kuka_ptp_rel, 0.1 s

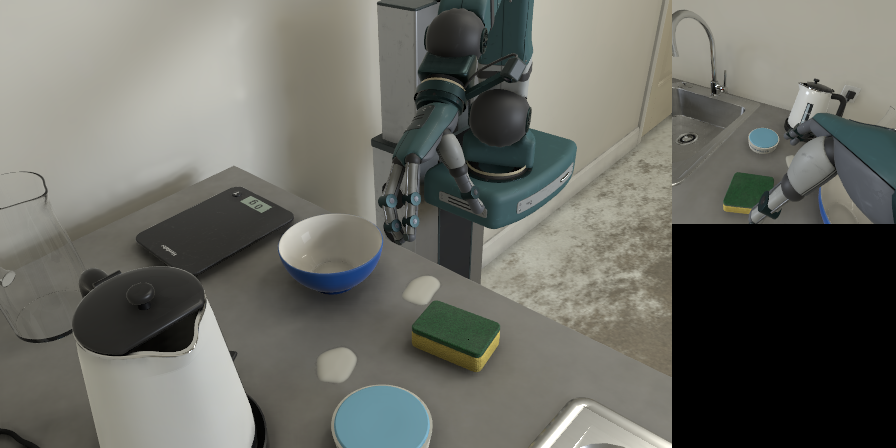R joints 68 -5 114 20 39, 288 -474 162, 47 -16 -87, -14 -98 11, 96, tips 15 -12 123, 21 106 124, 4 106 125. Torso joints 489. Camera 681 -991 581, -63 56 -55, 70 71 -8

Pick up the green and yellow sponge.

PTP_REL {A1 -0.10, A2 1.28, A3 1.06, A4 -2.62, A5 0.98}
